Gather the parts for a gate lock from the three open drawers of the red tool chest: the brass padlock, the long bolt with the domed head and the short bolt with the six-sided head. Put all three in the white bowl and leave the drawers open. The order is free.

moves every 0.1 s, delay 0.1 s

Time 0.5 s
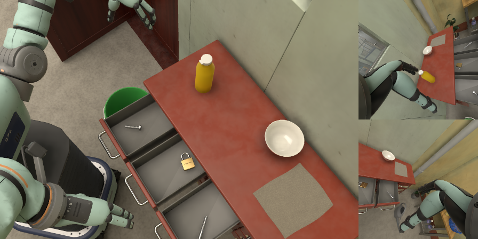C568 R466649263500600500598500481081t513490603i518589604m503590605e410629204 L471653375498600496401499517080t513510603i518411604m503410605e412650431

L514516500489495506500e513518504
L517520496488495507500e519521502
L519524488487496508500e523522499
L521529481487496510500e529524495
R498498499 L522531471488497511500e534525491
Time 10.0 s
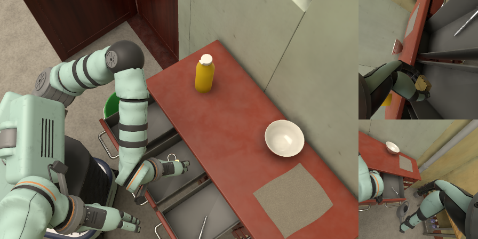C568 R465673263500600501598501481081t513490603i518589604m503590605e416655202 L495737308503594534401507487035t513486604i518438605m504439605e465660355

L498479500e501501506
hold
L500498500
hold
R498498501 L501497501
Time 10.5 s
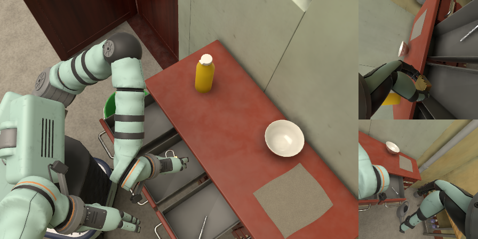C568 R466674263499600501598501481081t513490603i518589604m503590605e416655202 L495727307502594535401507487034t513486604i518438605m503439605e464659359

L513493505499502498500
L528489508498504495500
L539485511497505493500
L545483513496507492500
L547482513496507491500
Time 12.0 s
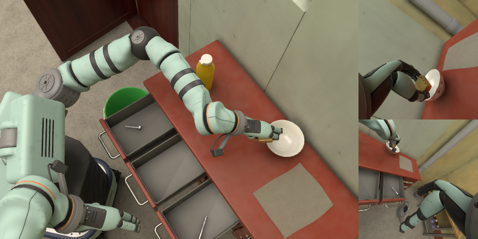C568 R465674263500600500598500481081t513490603i518589604m503590605e416655203 L562707323544589512410542512034t511486605i517438605m503439605e475680379

L531525506498504494500
L521528502498502496500
L511527499t503479495
L505522498
L503515499
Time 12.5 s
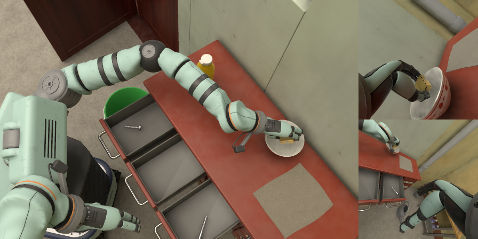C568 R466673263500600500598501481081t513490603i518589604m503590605e416656203 L578720325551586506415550516034t511486605i517438605m503439605e479691376

L500507499
hold
hold
Lt501484497i500510498m500506498
L499499500t500494499i500503499m500502499
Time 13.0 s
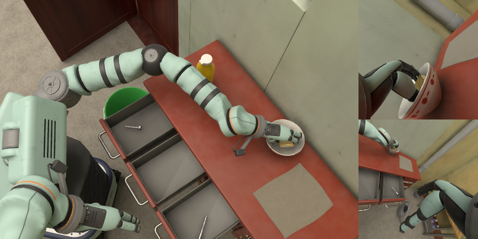C568 R465673263500600500598501481081t513490603i518589604m503590605e416656203 L579725325552586505415550516034t512486605i517438605m503439605e480693376

Lt500501500i500499500m500499500
Lt500501500i500498500m500498500
Lt500501500i500498500m500498500
Lt500501500i500497500m500497500
Lt500505500i500495500m500493500
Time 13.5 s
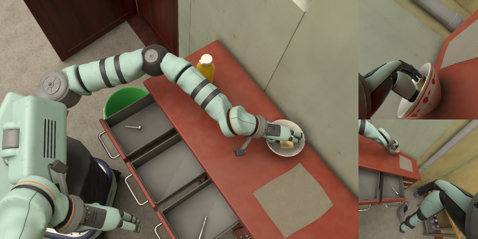C568 R466674263500600500598501481081t513490603i518589604m503590605e416656203 L580725325552586505415550516039t512489605i518436605m503437605e480694376

Li500495500m500494500
Lt501502500
hold
L498496501
L496487501t500499500
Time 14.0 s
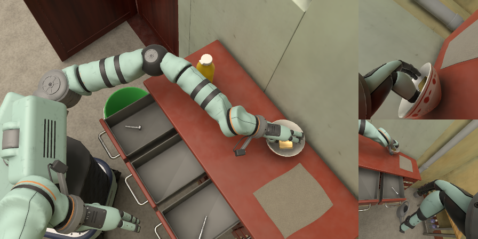C568 R466674263500600500598501481081t513490603i518589604m503590605e416656203 L580725325551586505415550516048t512492605i518431605m503431605e480694376

L492476501e497489499
L483469499t500499500e494483504
L476467498t500499500
L475474498
L478480498
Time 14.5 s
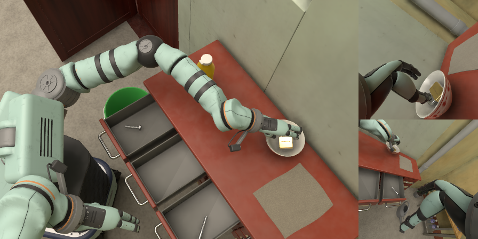C568 R465673263500600500598500481081t513490603i518589604m503590605e415655202 L573713325552585505415551516048t513491605i518431605m503431605e477686379

L486488499
hold
hold
hold
hold
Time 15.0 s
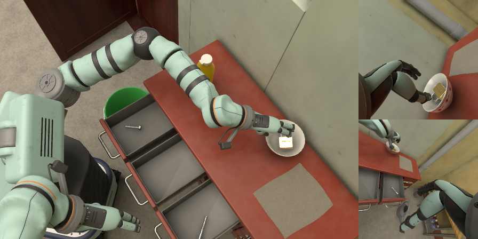C568 R466674263500600500598501481081t513490603i518589604m503590605e415655202 L567708324552586505415550516047t513491605i518431605m503431605e475683382

hold
hold
L498498499
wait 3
Li500499500m500501500
Lt500504501i499494501m500510496
Lt500511500i497487500m501525483
Lt500517499i496486499m501530468
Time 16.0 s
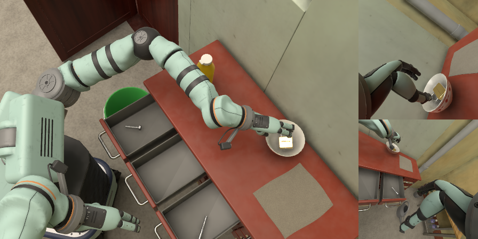C568 R465674263500600500598501481081t513490603i518589604m503590605e415655202 L567708324552586505415550516048t513493605i517427606m503436603e475683382

Lt500516498i496486498m501522465
hold
hold
Lm501501495
Lm500500496
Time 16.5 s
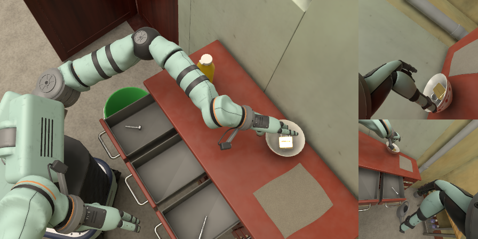C568 R465674263500600500598501481081t513490603i518589604m503590605e415655202 L567708324552586505415550516060t513510603i513411604m505464566e475683382

L495500496499500502500t500495501i500510499m500500497
L487504487498501504500t500491500i500516492
L480508477496501506500t500488495i500516488
L475511471495500509500t500487488i500511488e504498486
L472513468495501510500t500488487i501510494e504497484
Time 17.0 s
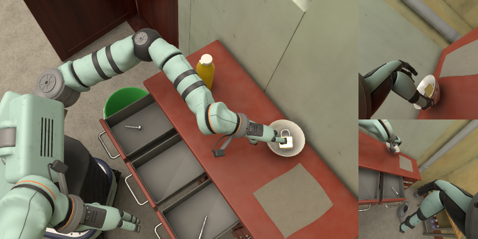C568 R465673263500600500598501481081t513490603i518589604m503590605e415655202 L561711317545589501412544515041t513500602i513429595m505464562e475683381

L471514466495501510500t500489491i501510498e504499484
L470513466494501511500t501489496i501505500e504500483
L471513467494501511500i500503500
L471513467494501510500t500496498i501506498m500500499
L471515467495501510500t500502500i500502500m501500500
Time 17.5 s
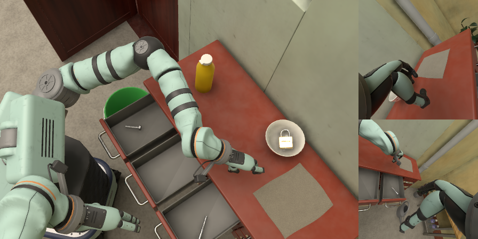C568 R465673263500600500598501481081t513490603i518589604m503590605e415655203 L545720298527596491405528512020t514484591i514438592m505464562e477681373

L471515467495501511500t500499500i500501500
L471514467494501511500t500498500m500500501
L471513467494501510500t500498499i500503499m499500500
L472513467494502510500t500492498i501509497m500500498e502504479
L474513470495501509500t500499500i500499500m500499500
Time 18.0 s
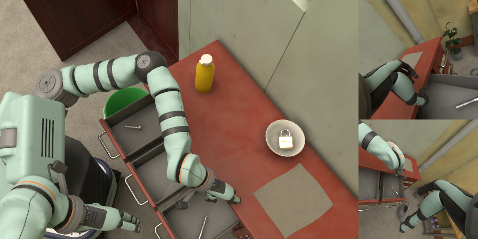C568 R465674263500600500598501481081t513490603i518589604m503590605e416655203 L528729278507598480401510512016t514482590i514442591m505464562e478683363

L477511475495501508500m500500501
L484507483496501506500m500500501
L493502493
hold
hold
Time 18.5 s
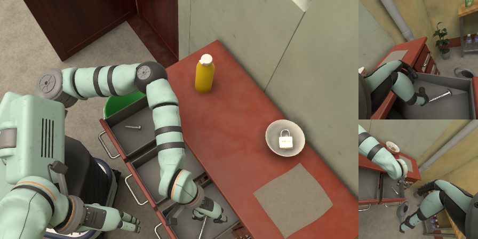C568 R465674263500600500598501481081t513490603i518589604m503590605e416655203 L520733268497597474401500513016t514481590i514440591m505464562e479685356

hold
L499498501
hold
L500498502
hold
L499498501
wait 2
L498511501
L498525501
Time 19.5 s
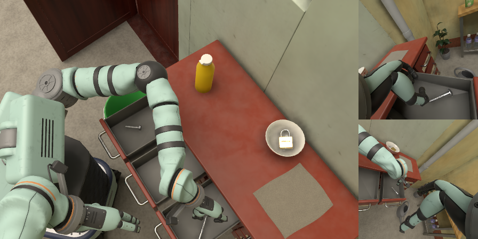C568 R465674263500600501598501481081t513490603i518589604m503590605e416655203 L520733269497597474401500513016t514481590i514440591m505464562e479685356

L498535500
L498540499500501500500
L498538498
L497533496
L497526495
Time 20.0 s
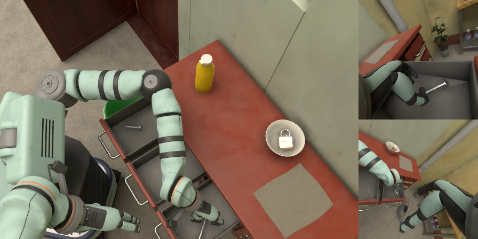C568 R466674263500600501598501481081t513490603i518589604m503590605e416655203 L519753268496597475401500514016t514481590i514440591m505464562e481695355

L497520495
L497515495e500509491
L498511497
L498504499
hold
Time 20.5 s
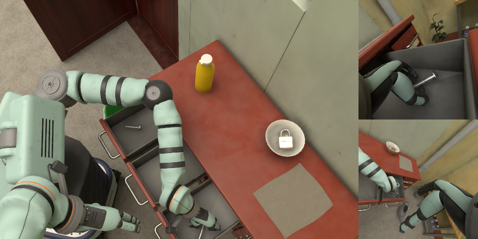C568 R465673263500600500598500481081t513490603i518589604m503590605e415655203 L518764265496597474401500514016t514481590i514440591m505464562e482701351

L499498501
hold
Lt501497500i500502500
Lt501495500i500505500
hold
Li500504500
Li500505500
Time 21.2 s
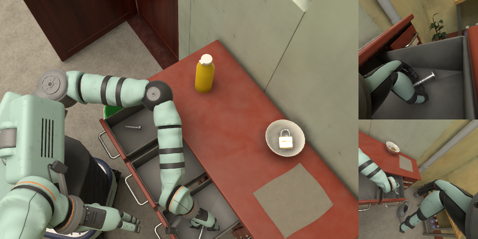C568 R465674263500600501598501481081t513490603i518589604m503590605e416655202 L518765265496597474401500514011t514477590i514444591m505464562e482701350

Lt500499500
Lt500498500i501505500
Lt500497500i501505500
Lt500497500i500505500
Lt500497500i500505500
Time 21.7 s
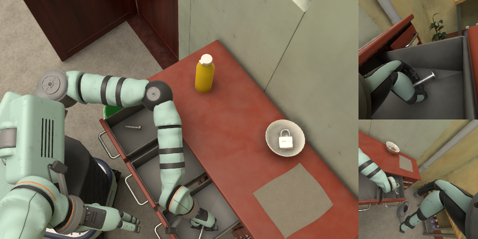C568 R465674263500600501598501481081t513490603i518589604m503590605e416655202 L518765265496597474401500514005t515474590i515450591m505464562e482701350

Lt500497500i500505500
Lt500501499i500501499
Lt501498498i501503498m500500499
Lt501495497i501505496m500500497
L499497501t501493497i501506497
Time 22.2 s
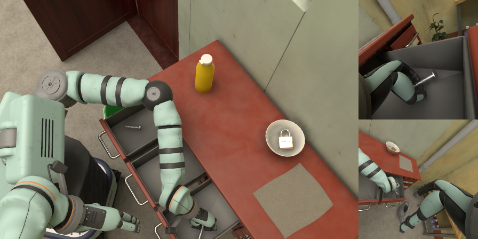C568 R465674263500600501598501481081t513490603i518589604m503590605e416655202 L518765265496597474401500514002t515474590i516453591m505464562e482701350

L498490502t500492497i501507497m500500497
L497480503m500500497
L496469505
L495461505m500500497
L497456504i501507496
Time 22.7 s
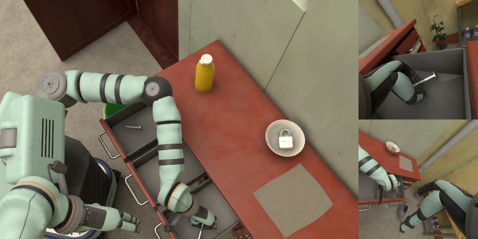C568 R465674263500600501598501481081t513490603i518589604m503590605e415655202 L518757266497597474401500514000t514472590i516455591m505463557e482697353

L498454502
L499458501t502493497m500500498
L499465500
L499479501
Lm500499498
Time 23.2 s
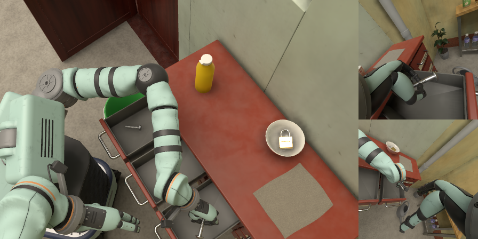C568 R465674263500600501598501481081t513490603i518589604m503590605e416655202 L517735267496597474401500514000t514472590i516455591m506463554e479686355

hold
hold
hold
L509492511501498497500e499497505
L521487524501497494500e499495514
